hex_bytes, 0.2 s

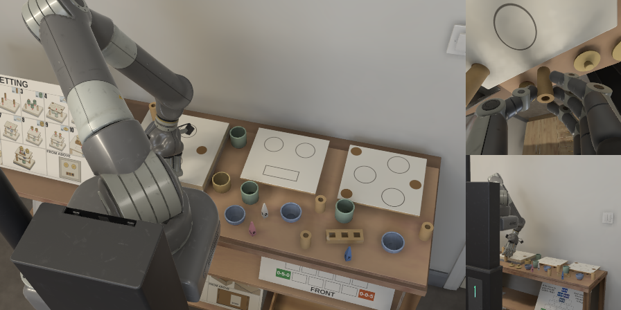R -305 1199 917, -32 91 -25, 62 0 -79, 24, tips 0 -22 174, 30 18 176, 0 26 179, -30 18 176. Camera 1302, -6 77 63, 100 7 0

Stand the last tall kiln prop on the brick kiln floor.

8107ED65B800800800F098008008008007F48038007EF7F78007F4803
